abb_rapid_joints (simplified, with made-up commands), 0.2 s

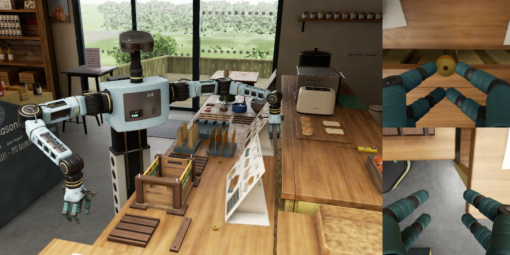R joints 101 82 -123 105 -95 67 -110, 403 -416 900, 0 0 -100, 69 -72 0, 43, tips 18 -30 131, 19 29 131, -19 29 131, -19 -30 131. L joints 98 95 -104 70 -90 80 109, 355 678 991, 6 6 -100, -69 72 0, 20, tips 19 18 131, 19 -19 131, -19 -8 127, -19 7 127. Torso joints 756. Base. Camera 1567 -613 1676, -80 49 -35, 52 85 0
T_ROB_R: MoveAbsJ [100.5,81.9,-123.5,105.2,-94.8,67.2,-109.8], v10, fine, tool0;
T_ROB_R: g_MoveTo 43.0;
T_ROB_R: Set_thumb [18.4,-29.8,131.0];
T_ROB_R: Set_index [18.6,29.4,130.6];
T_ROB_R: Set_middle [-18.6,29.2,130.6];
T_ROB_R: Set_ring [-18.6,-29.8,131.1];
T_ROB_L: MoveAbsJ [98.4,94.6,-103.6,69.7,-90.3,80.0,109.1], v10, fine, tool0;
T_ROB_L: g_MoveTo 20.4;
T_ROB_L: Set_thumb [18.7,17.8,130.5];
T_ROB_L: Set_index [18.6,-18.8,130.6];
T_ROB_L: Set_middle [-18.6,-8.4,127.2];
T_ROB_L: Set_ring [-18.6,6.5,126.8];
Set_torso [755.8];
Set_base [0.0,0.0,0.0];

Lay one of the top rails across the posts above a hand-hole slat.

T_ROB_R: MoveAbsJ [100.5,81.9,-123.5,105.3,-94.9,67.2,-109.7], v20, fine, tool0;
T_ROB_R: g_MoveTo 43.4;
T_ROB_R: Set_thumb [18.4,-30.0,131.0];
T_ROB_R: Set_index [18.6,28.9,130.6];
T_ROB_R: Set_middle [-18.6,28.7,130.6];
T_ROB_R: Set_ring [-18.6,-29.7,131.2];
T_ROB_L: g_MoveTo 5.4;
T_ROB_L: Set_thumb [18.7,10.5,128.1];
T_ROB_L: Set_index [18.6,-6.0,126.5];
T_ROB_L: Set_middle [-18.6,-7.4,126.5];
T_ROB_L: Set_ring [-18.6,5.6,126.1];
Set_base [-0.6,-0.5,0.3];
